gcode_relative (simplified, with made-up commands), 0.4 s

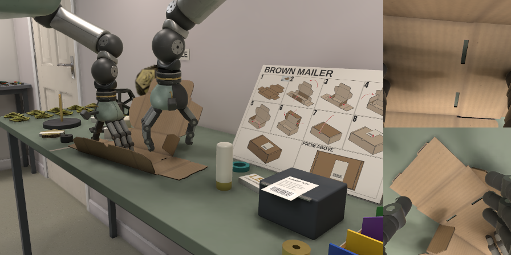R 328 -207 90, 7 6 -100, -73 68 -1, 80, tips 0 -50 145, 23 49 147, 0 48 147, -23 49 147. L 370 65 17, 1 -1 -100, 6 100 -1, 126, tips 0 77 144, 23 -74 146, 0 -74 146, -23 -74 147. Base. Camera -326 -729 322, 80 56 -23, 57 -82 0

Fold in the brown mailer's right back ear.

T1 G91 G1 X-41.5 Y-7.7 Z-35.2 A0.1 B0.0 C4.2 S80.9
T2 G91 G1 X0.0 Y0.0 Z0.0 A0.0 B0.0 C0.0 S118.2
T2 M100 (middle) 0.0 0.5 1.2
T2 M100 (ring) 0.0 1.3 0.2
